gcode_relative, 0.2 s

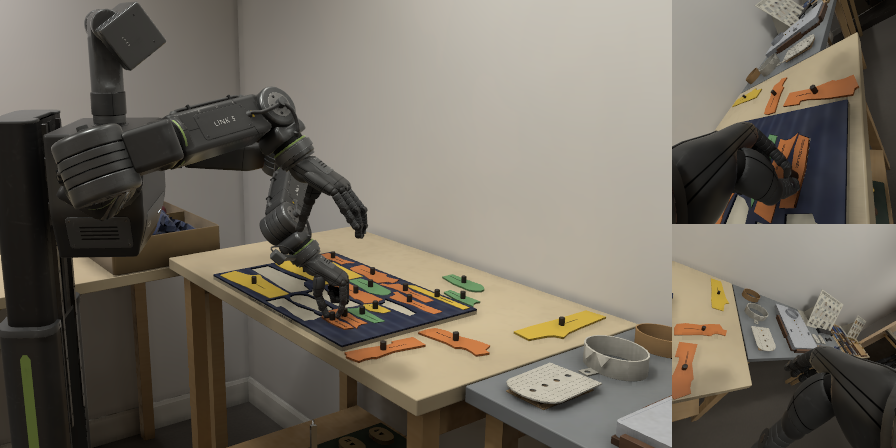R 457 -322 1121, 0 1 -100, 96 -29 0, 81, tips 13 -10 103, 18 89 104, 3 90 105, -11 90 102, -24 88 86. L 471 -49 879, 2 -2 -100, -97 23 -3, 2, tips 13 -28 104, 13 -50 105, 6 -37 61, -8 -34 54, -18 -33 49. Base. Camera 404 -1548 1432, 5 97 -24, 100 -5 0

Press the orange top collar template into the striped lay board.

T2 G91 G1 X-0.2 Y-0.1 Z-2.1 A0.0 B0.0 C0.0 S0.4
